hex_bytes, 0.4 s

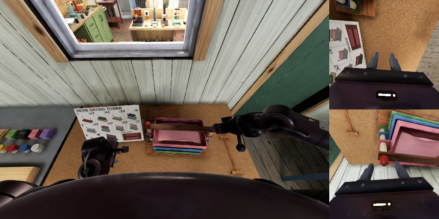R 284 541 267, -9 90 42, -98 -1 -20, 62. L -250 611 130, 0 100 6, -1 6 -100, 32. Base. Head 0 54. Camera 844, 0 82 58, 100 0 0

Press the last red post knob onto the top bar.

9C56EC5F18008008000127FF8077FE7F97FB7FF233800800800800800
